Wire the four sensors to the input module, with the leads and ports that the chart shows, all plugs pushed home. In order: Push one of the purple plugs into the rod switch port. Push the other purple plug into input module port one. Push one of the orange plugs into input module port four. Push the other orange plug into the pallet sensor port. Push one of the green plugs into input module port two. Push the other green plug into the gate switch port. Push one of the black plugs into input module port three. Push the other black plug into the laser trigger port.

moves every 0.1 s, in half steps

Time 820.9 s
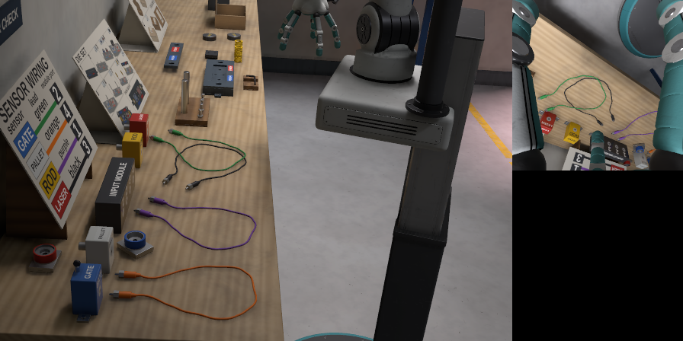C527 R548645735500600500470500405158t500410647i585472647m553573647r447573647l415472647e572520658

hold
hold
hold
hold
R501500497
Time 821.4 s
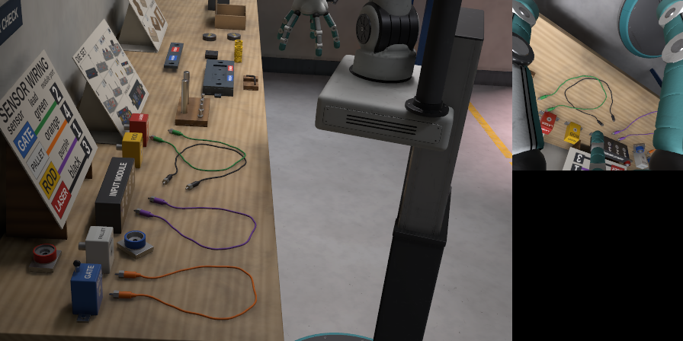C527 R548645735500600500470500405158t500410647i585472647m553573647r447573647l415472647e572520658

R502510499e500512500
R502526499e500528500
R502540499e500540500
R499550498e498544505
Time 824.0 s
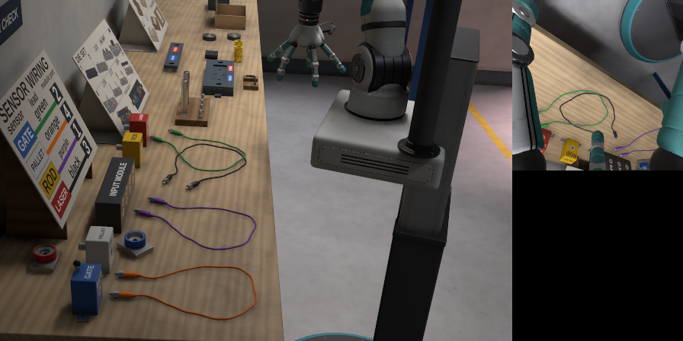C527 R548668735500600500470500405158t500410647i612463629m553573647r447573647l388463630e572543658

R486508482t500506500m496495500r504495500
R471514467500502500500t500509500m495493500r505493500
R459520454t500510500m494492500r506492500
R449522445500504500500t500509500m494492500r506492500
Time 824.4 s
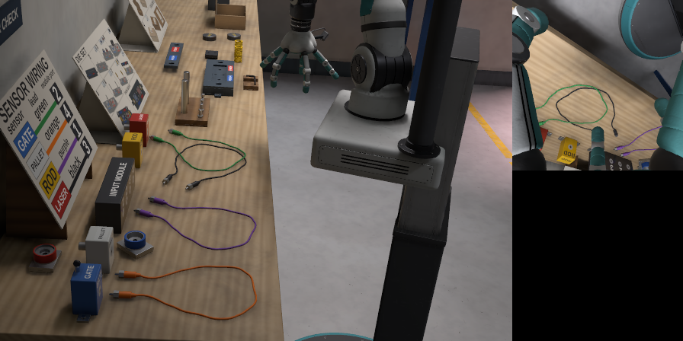C527 R541672727500600500469500405141t500421647i612463629m546564647r454564647l388463629e570543657

R444522439500506500500t500507500m494491500r506491500
R442520435500506500500t500506500m494491500r506491500
R443518437501506502500t500505500m494491500r506491500
R443514437499506503500t500506500m494491500r506491500
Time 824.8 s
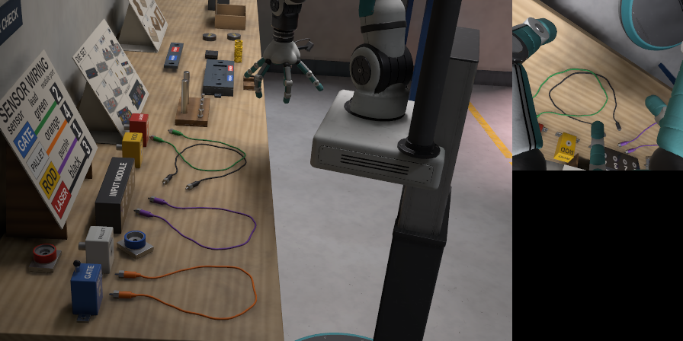C527 R528676714501600500465501406119t500429647i612463629m539553647r461553647l388463629e567542653

R443512437498506501500t500507500m494491500r506491500
R442510435498508501500t500508500m493491500r507491500
R442510435501508502500t500508500m493491500r507491500
R441508438501508502500t500508500m493491500r507491500
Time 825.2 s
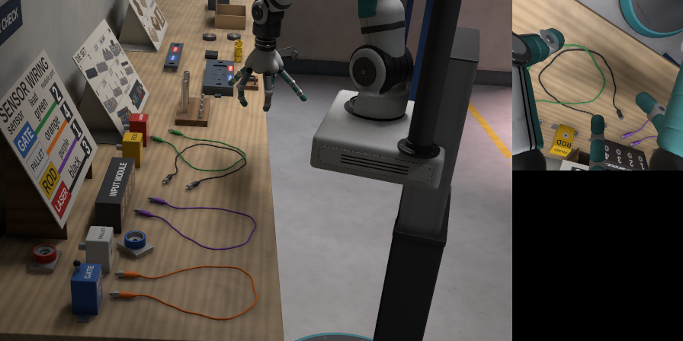C527 R516679700501600501459501409095t500439647i612463629m531543647r469543647l388463629e563542649

R443508437498508501500t500508500m493491500r507491500
R443510437498508501500t500508500m493490500r507490500
R441510438499508503500t500509500m493490500r507490500
R441508436499508503500t500510500m493490500r507490500
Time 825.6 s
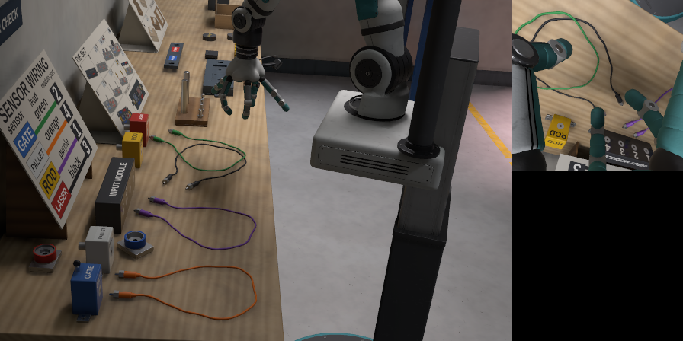C527 R503681687500600500454501411070t500449647i612463629m523532647r477532647l388463629e558542646

R442508435498508501500t500511500m493490500r507490500
R443508437498508501500t500511499m493490499r507490499
R441508438499508503500t500511499m496495499r504495499
R443508437499508503500t500511500m496495500r504495500
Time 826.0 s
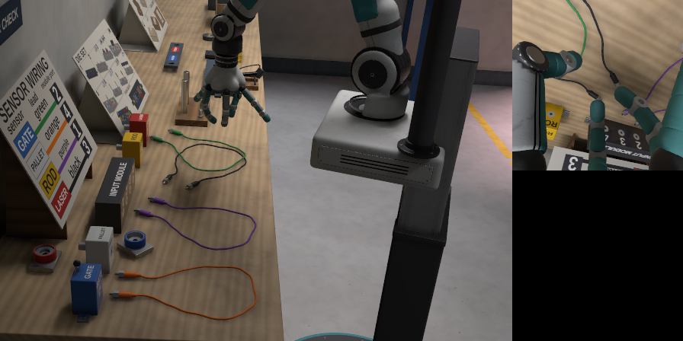C527 R490683673500600500449500414045t500463646i612463629m516522647r484522647l388463629e551544644

R443508437500508500500t500511500m497496500r503496500
R444508439500508500500t500511500
R447510440498508501500t500503499m498497499r502497499
R451510445498508501500t500510495i496501503m493491495r507491495l504501503
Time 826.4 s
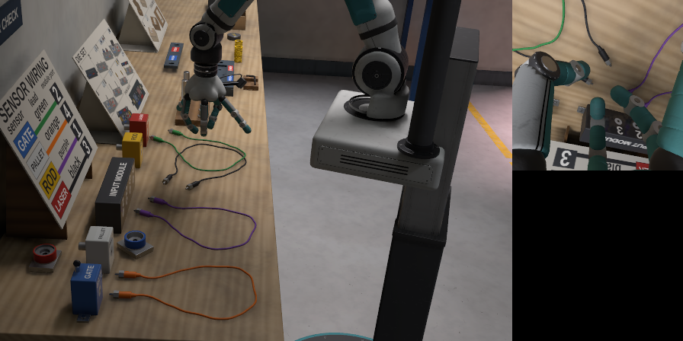C527 R478685659501600500443501418032t500473646i612463629m513518646r487518646l388463629e544546640

R452512448499506503500t500502500i501500500m500499500r500499500l499500500
R455516449499506503500m501502501r499502501
R458520452498506501500t500499503
R461522460498504501500t500506498i499501501m497496498r503496498l501501501
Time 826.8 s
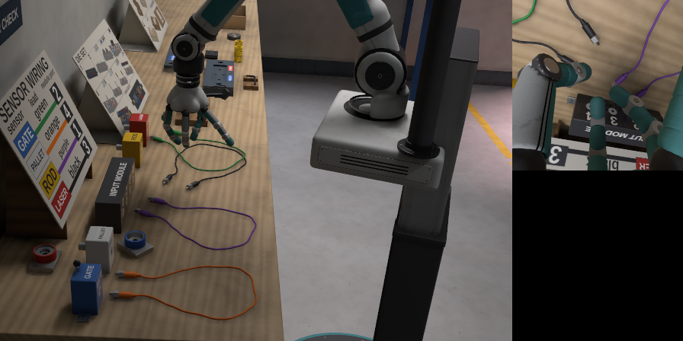C527 R468689649501600500440501420029t500476646i612463629m513518646r487518646l388463629e536550637

R465524463499504503500t500501500i501500500m501501500r499501500l499500500
R468524466501504502500
R472526469500504500500
R476526473t500499501
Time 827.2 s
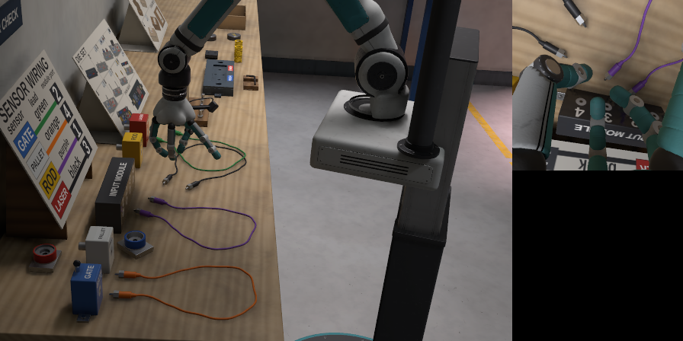C527 R461695641501600501437501422029t500477646i613464629m513518646r487518646l387464629e528555634

R479524476498502501500
R483522479
R483520481501502502500
R486518482501502502500
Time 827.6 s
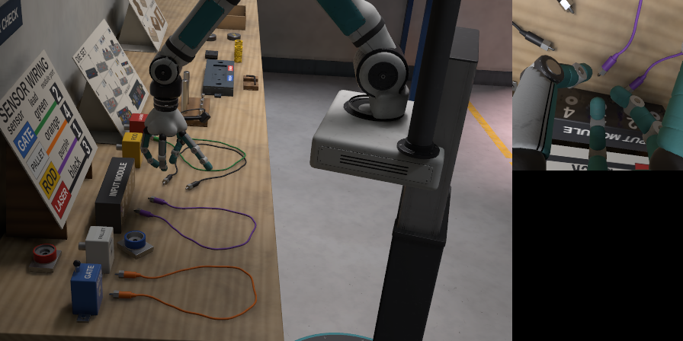C527 R456700636500600501436501423030t500477647i613464629m513518646r487518646l387464629e523560632

R488518486
R489514489
R492512490
R494508492
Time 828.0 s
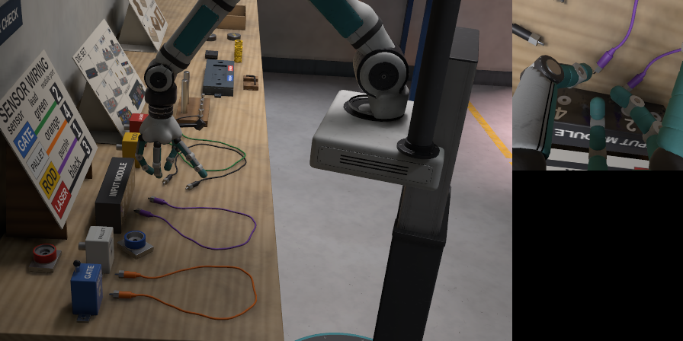C527 R454704634500600501436501423030t500477647i613464629m513518646r487518646l387464629e520563631

R495506493
R498504496
R499502498
hold
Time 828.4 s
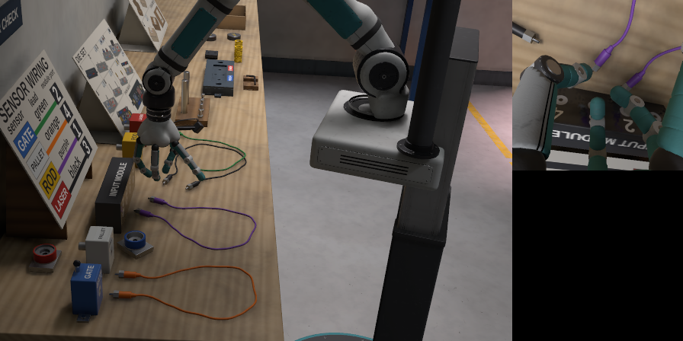C527 R453705633500600501436500423030t500477647i613464629m513518646r487518646l387464629e518564630

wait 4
R505496502
hold
R503496503
hold
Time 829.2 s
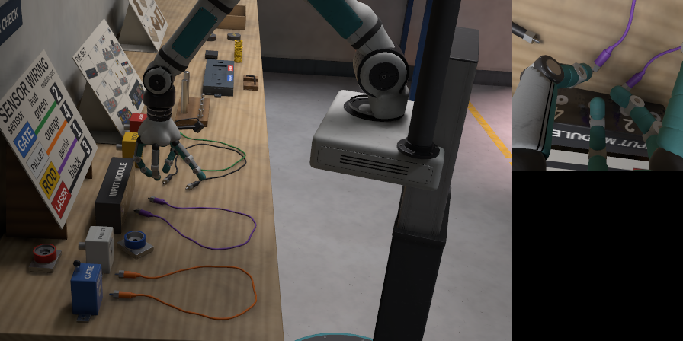C527 R453704633500600500436500423030t500477647i613464629m513518646r487518646l387464629e519563630

hold
R504510498
R504524494498498501500
R503542492498494501500
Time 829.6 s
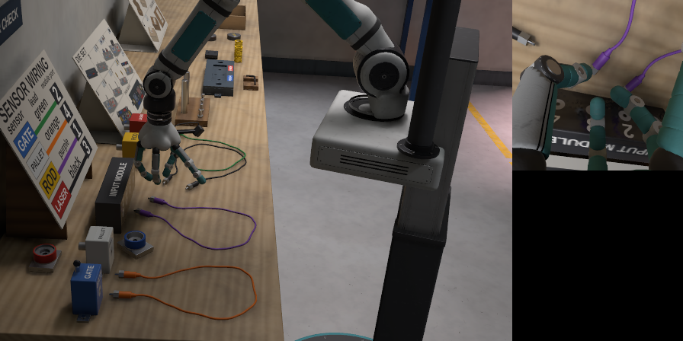C527 R453708632500600500437500422030t500477647i613464629m513518646r487518646l387464629e517565630

R502556490500494500500
R503558492500494500500
R502552495
R504536498
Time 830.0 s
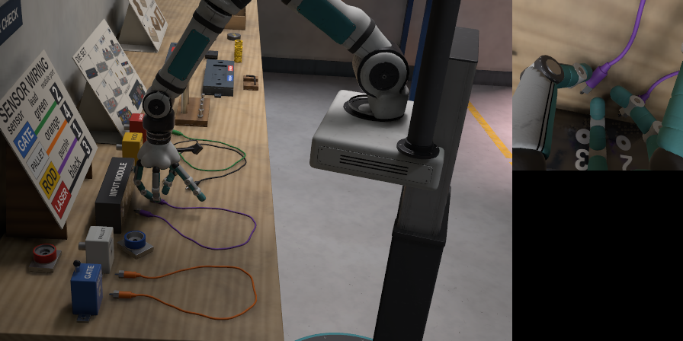C527 R453720631500600500440500420030t500477647i613464629m513518646r487518646l387464629e511572630

R504520500
R503508501
hold
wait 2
R503498501
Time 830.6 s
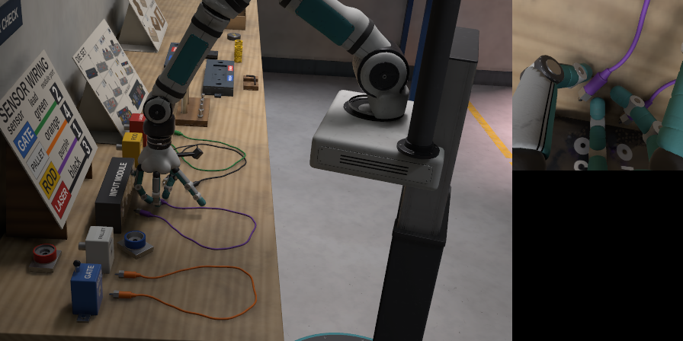C527 R453722630500600500440500420030t500477647i613464629m513518646r487518646l387464629e510574630

R503502501
R503506501
R503506501
R503504501
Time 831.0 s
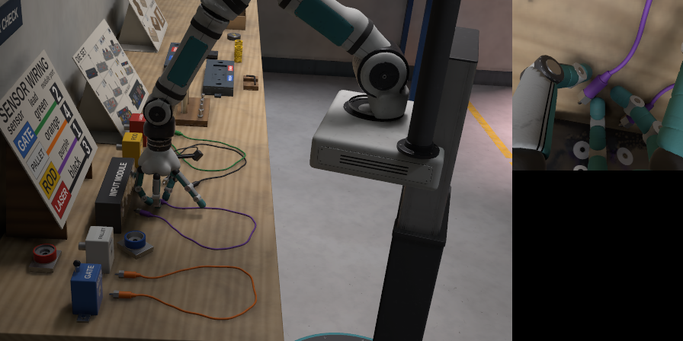C527 R453724630500600500440500420030t500477647i613464629m513518646r487518646l387464629e509575630

R503504501
R502506499
R503498501
hold
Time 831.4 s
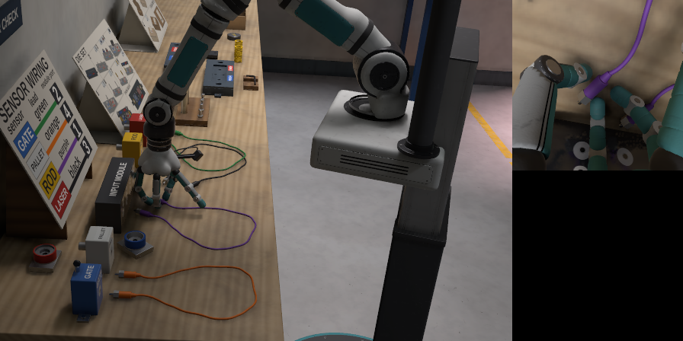C527 R453724631500600500440500420030t500477647i613464629m513518646r487518646l387464629e509575629

hold
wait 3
R500502500t500502500m500499500r500499500
R499506498t500505500m498497500r502497500
hold
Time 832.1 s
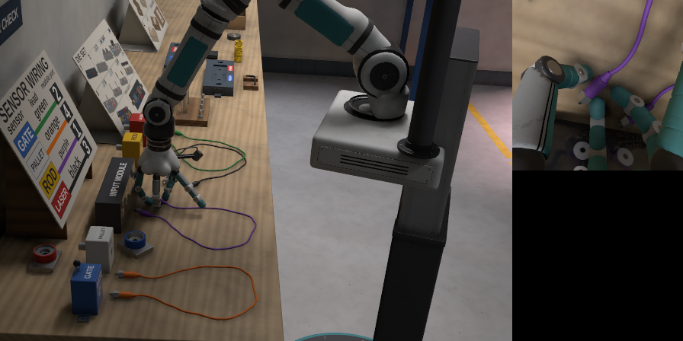C527 R453724630500600500440500420027t500479646i613464629m513518646r487518646l387464629e509575629

R502508499t500505500m497497500r503497500
R503508501498498501500t500505500m497497500r503497500
Rt500499500m497497500r500501500
Rt500498500m498496500r499501500
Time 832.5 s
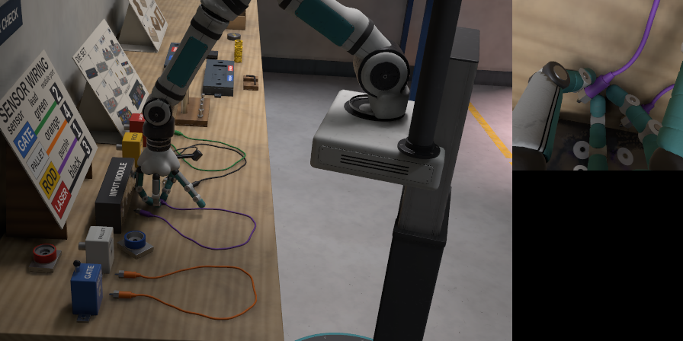C527 R453724631500600500440500420019t500483647i613464629m510514646r489516646l387463629e509576630

Rt500498500m498496500
Rm498497501
Rm499499501
R504504500t500509495i497501502m495494495r505493496l503501502
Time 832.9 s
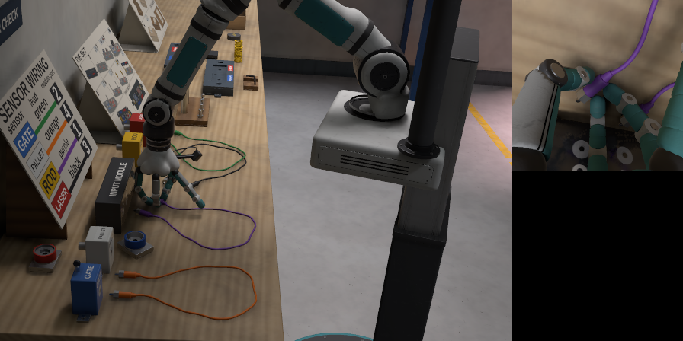C527 R453724630500600499440499420019t500481646i613464629m509511647r488516646l387463629e509576630

R503490501t500520488i494502505m490487489r510485490l506502505
R500468500t500526482i494502505m486481484r514481486l506502505
R500432500t500522485i494502505m490482486r509486490l506502505
R503406501t500518488i494502505m490481486r510486489l506503505
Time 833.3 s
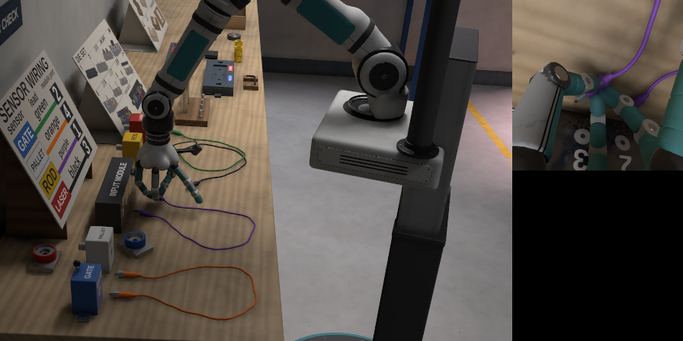C527 R453717630500600499440499420007t500490642i607466634m505510644r492511643l394464634e512571629

R503392503507494501500t500516489i494502505m491480485r510485489l506503504
R503388507513486501500i494502504l506503504
R502396525523476503500i494502504l506502504
R502410547529470507500i493502504l506502504
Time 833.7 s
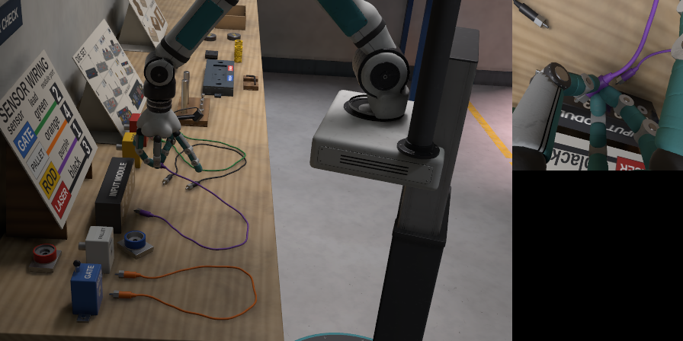C527 R453695633497600509448506415007t500490642i600468640m505510644r493511644l401468639e525558628

R503438568532466510500i493502504r510485488l506502504
R502464582535466511500i493502504m491480484l506502504
R503486585534468514500t500515489i494502503m491479484l507502503
R504498583530468515500
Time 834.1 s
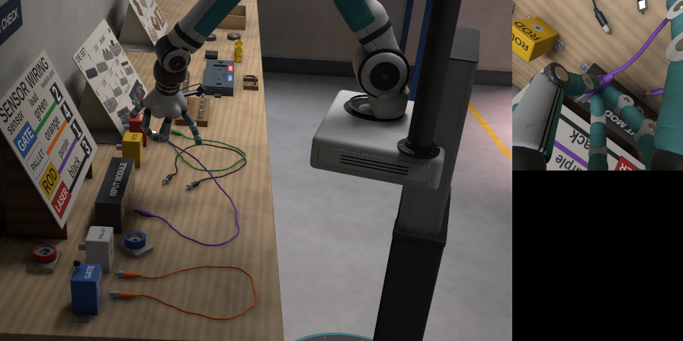C527 R452685649484594530469524408007t500490642i592470644m505510644r493511644l408470644e532552629

R505506574524472516500
R505510563519478514500
R503512555516482513500
R503514553515484511500
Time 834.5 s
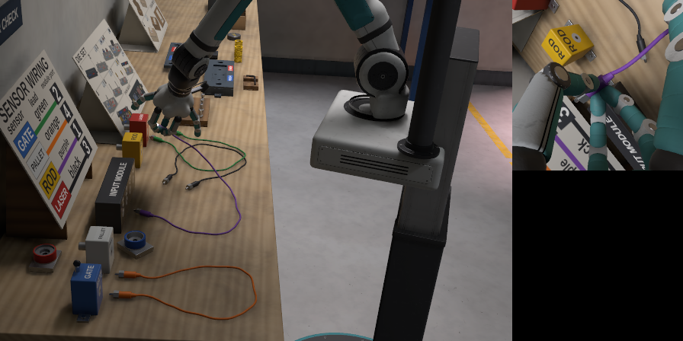C527 R452687663469587539482535408007t500489642i590471645m505510644r493511644l411471645e533552633

R504518550513484510500
R504524550511486511500
R504526546508488510500t500515491i499500500m491478484r511485488
R503522533
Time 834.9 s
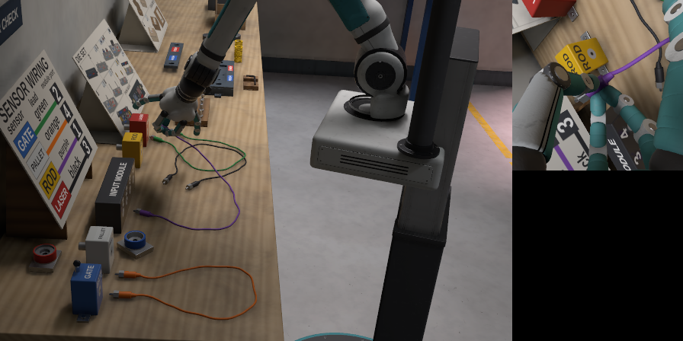C527 R452692674459581542489541410007t500489642i590471645m505509644r493511644l411471645e530554638

R503516523
R504506514
R502500506t500517488m491479483r510486488
hold
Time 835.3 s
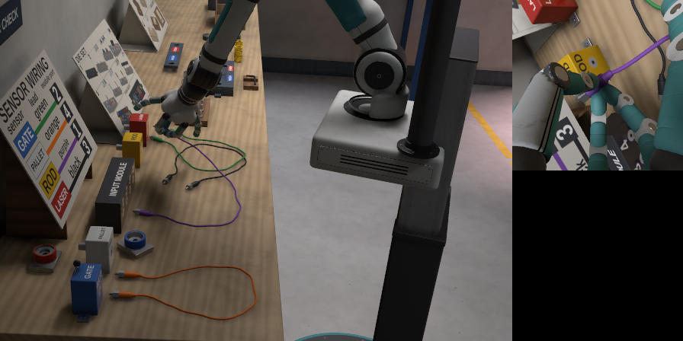C527 R452694677458580542490542410007t500488643i589471645m506509645r494511644l411471645e529556640

hold
R499508507
R493520514
R487538525t500516490r509485488
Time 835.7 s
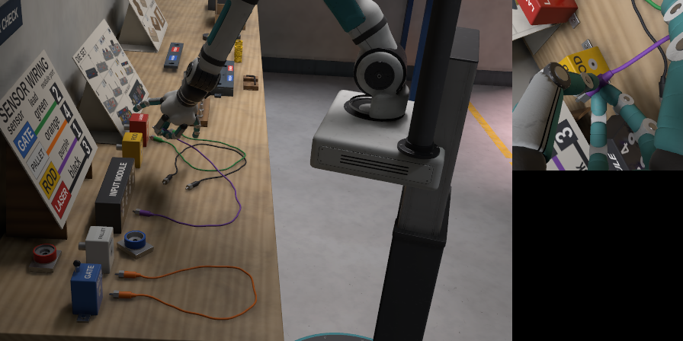C527 R451696678458580542490542410007t500489643i589471645m506509645r494511644l411471645e527557640

R481550532501500497500
R479558533500502496500
R481558527
R486554519499500498500
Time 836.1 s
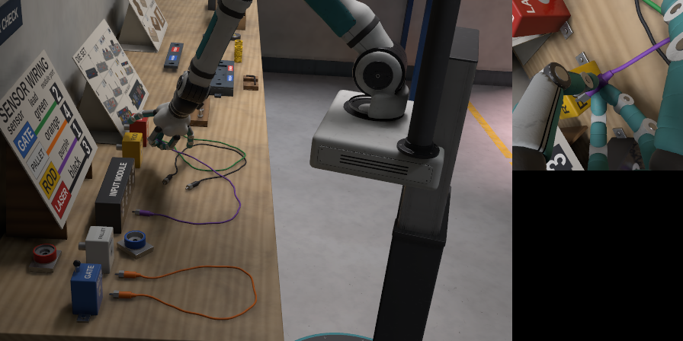C527 R446709684460581543490542410007t500488643i589471645m506509645r494511644l411471645e517567645

R491548510t500517489m491478483
R495540504500500500500
R496532502
R500522500
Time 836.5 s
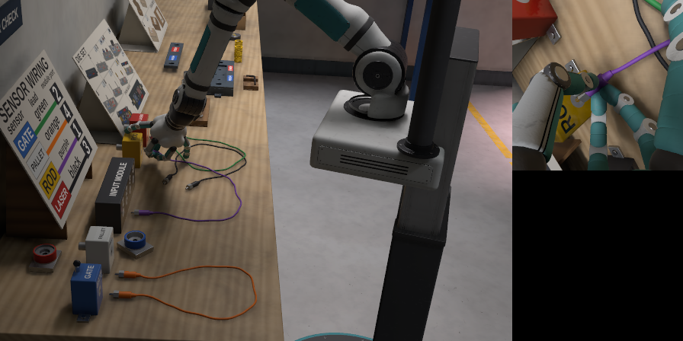C527 R444717686460581543490542410007t500488643i589471645m506509645r494511644l407467642e512574647

R501518502m492478482r508485488l502503502
R501514502t500521485m488483485r510484488l502504502
hold
R503508501498500496500
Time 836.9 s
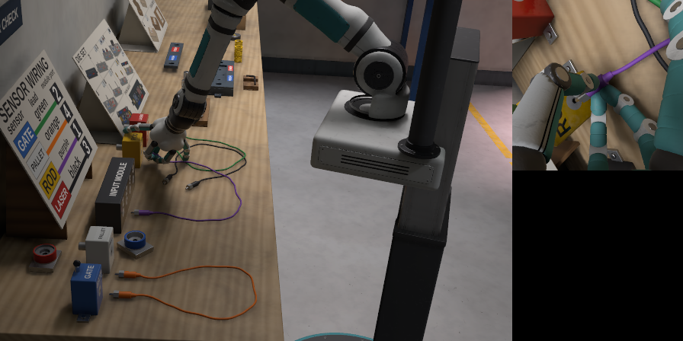C527 R444719685460581544489543410007t500490643i589469645m505510645r493511644l403465640e511576647

R503508503
hold
hold
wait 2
R503508501
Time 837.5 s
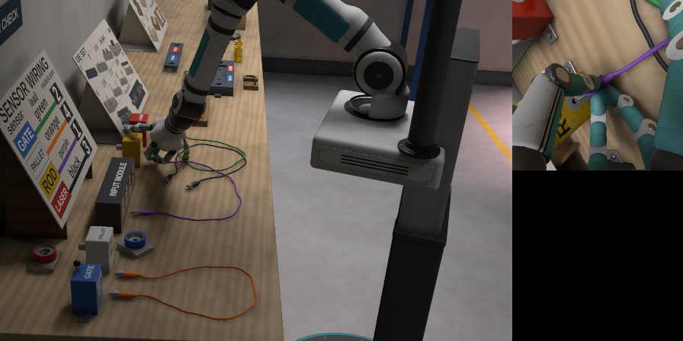C527 R444719685460581544489543411007t500490642i588470645m505510645r493511644l402465639e511576647

R499510503
R494508502
R492508501i500502501l504505503
R492508501
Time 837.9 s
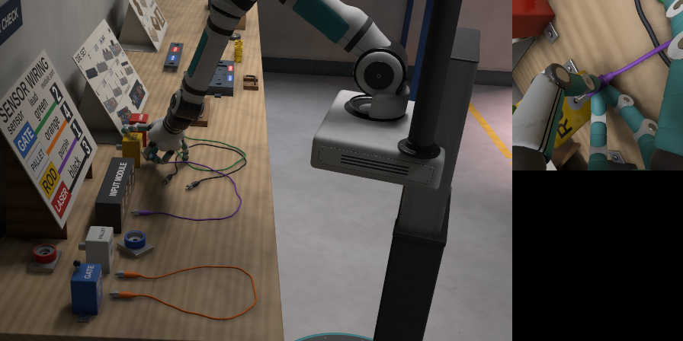C527 R443719685461581544489543411007t500490642i592469643m505510645r493511644l401464639e510577647

R494504500
R497498499
R498490496497498499500l504504503
R498484494
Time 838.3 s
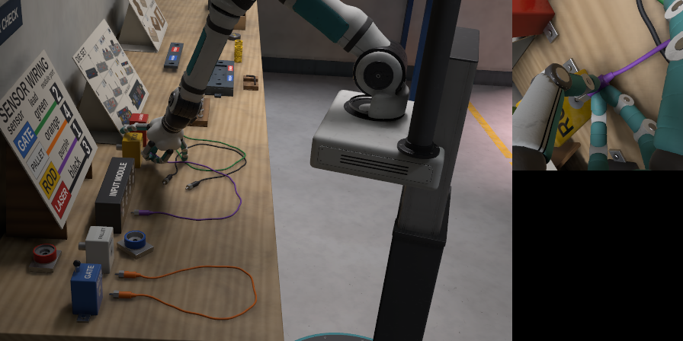C527 R443718685462582543489543410007t500490642i591470644m505510645r494512644l401466639e511576646

R499480492
R499478492499500498500t500518487m488481485l505503503
R498478494
R498484496l504501502
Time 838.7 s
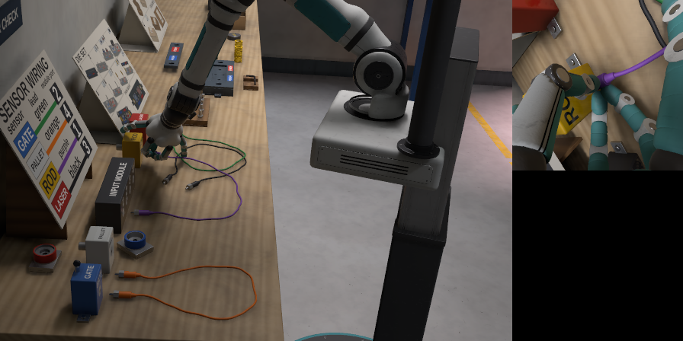C527 R443715684463582543490543410005t500490643i589471645m507509645r495510644l406469642e512574645

hold
Rt500519486l503501502
hold
hold
R498494501l503501502
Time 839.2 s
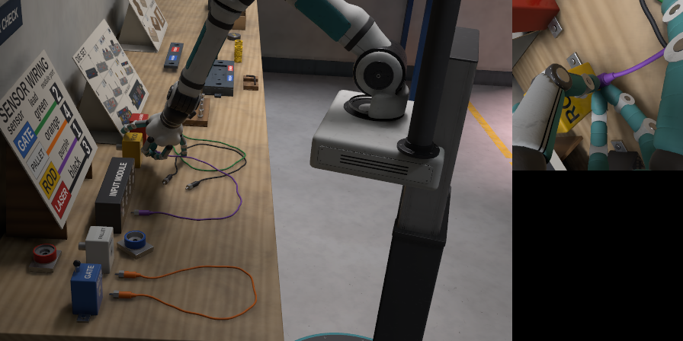C527 R443715683463582543490542410005t500490643i589471645m507509645r495510643l409470644e512573645

R496494500
R491494499
R489494500
R486494502
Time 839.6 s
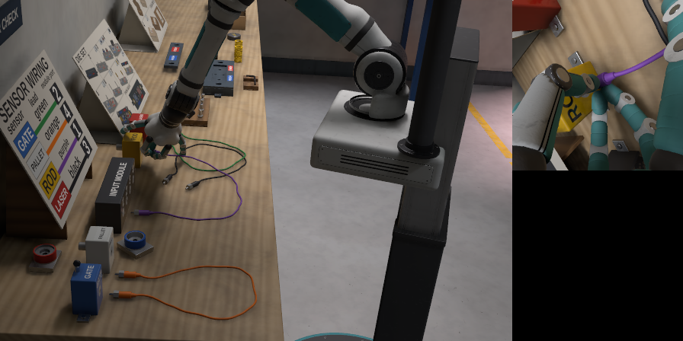C527 R442715683463583543490542410005t500490643i589471645m507508645r496510643l411471645e512573645

R483496501
R481496501
R480494500
R483494501
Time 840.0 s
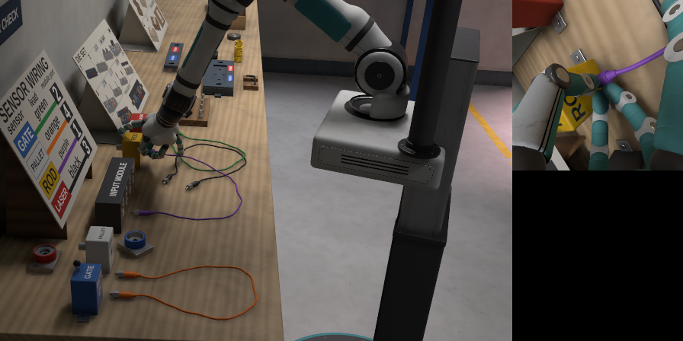C527 R440715683464583543490542410005t500489643i589471645m509507645r498509642l411471645e512574645

hold
hold
R486494502
R486496502r505487491l499500500
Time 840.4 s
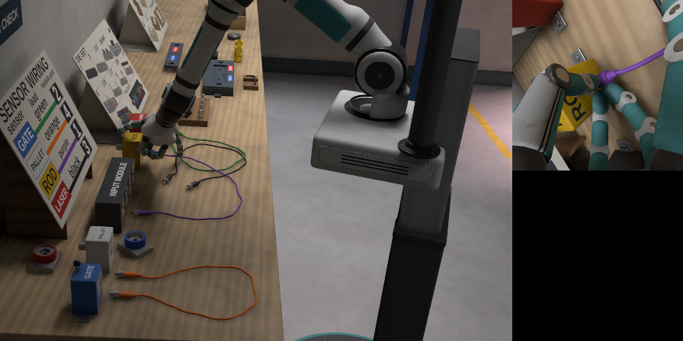C527 R440715683464583543490542410005t500489643i589471645m510507645r498508642l411471645e511574645

R492496501t500514491i506498497m488489490r502492495l493498497
R498498501t500502498i515495491m496500497r496500501l485495491
R501498502t500493503i518494489m501507501r491507505l479493485
R503496501t500492504i516495489m501507502r492506505
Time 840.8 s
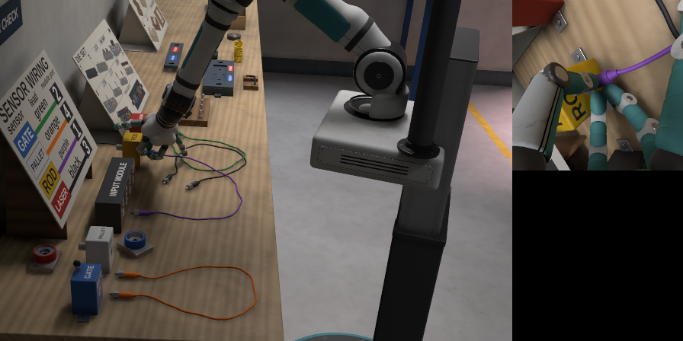C527 R440715683463582543490542410010t500486644i605466636m509511645r494510644l395466635e511574645

R507484501t500488504i511496491m504510502r492509504l489497491
R512468502t500490502m504507501r491509503
R522440501t500495500m503504500r491508502l498499498
R532418498t500499499r493506501
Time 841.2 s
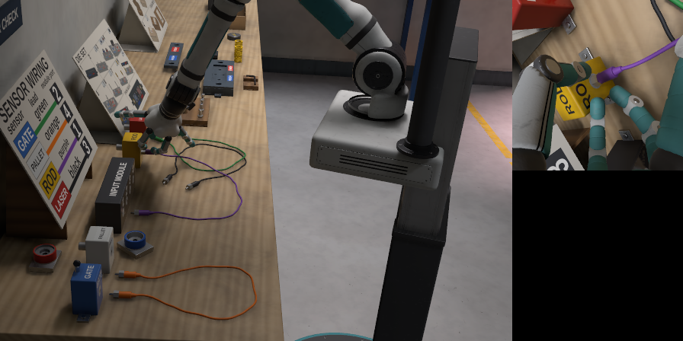C527 R443706683463582543490542410032t500476647i612463630m513518646r485520647l388464629e516569644

R545410483497502497500t500501499i501500499r499501500
R550420464492504492500r502498499
R546448435489506489500
R539478412487508484500
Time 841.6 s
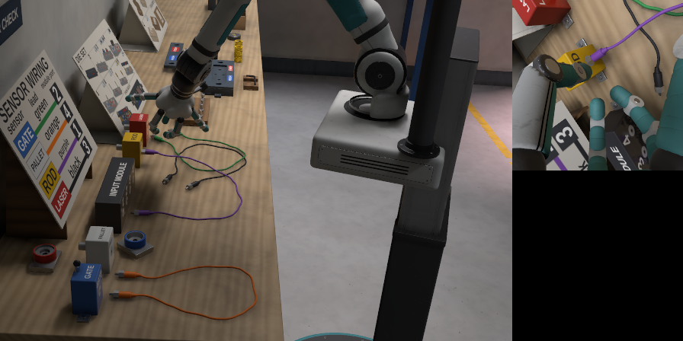C527 R452692673468586539489538408031t500477646i611464631m513518646r486519646l388463629e529555639

R536494398483510481500i502499498r501499500
R535498392479512481500
R537500391477512481500
R538500393477512481500i501500499
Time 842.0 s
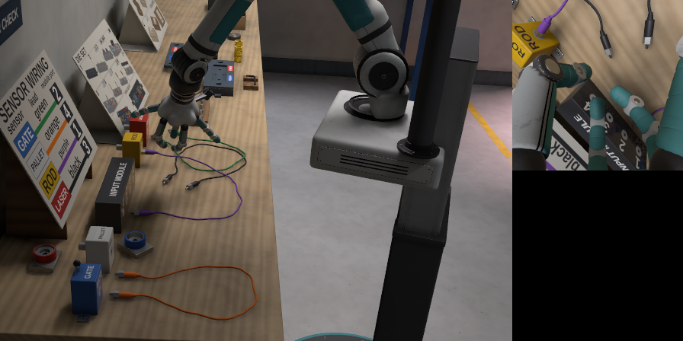C527 R460692650483594529485527405030t500477646i613463629m513518646r486519647l388463629e532552631

R538502393477512481500
R536506394475512482500
R535520397476510484500
R533534404479510487500
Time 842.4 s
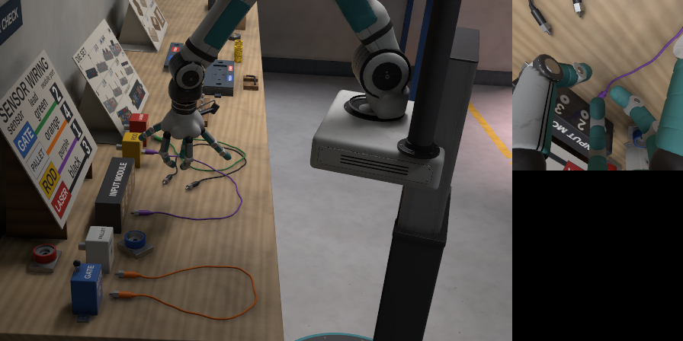C527 R467695628496599515480514403030t500477646i611464631m513518646r486519647l388463629e533552625

R529544419483508490500
R522548439486506493500
R516540461
R510526478
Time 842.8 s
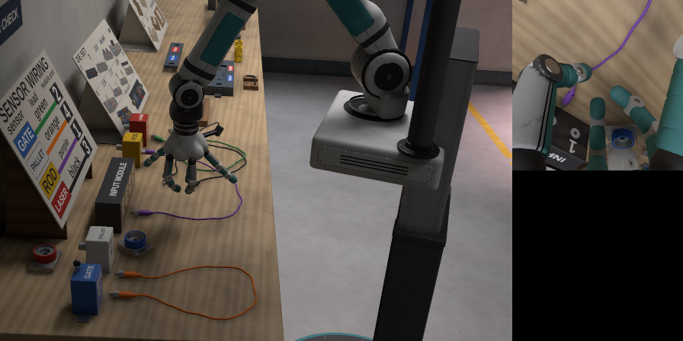C527 R471704616501600508477508403030t500477646i611464631m513518646r486519647l388463629e527556620

R507512491497500499500
hold
hold
R502512499
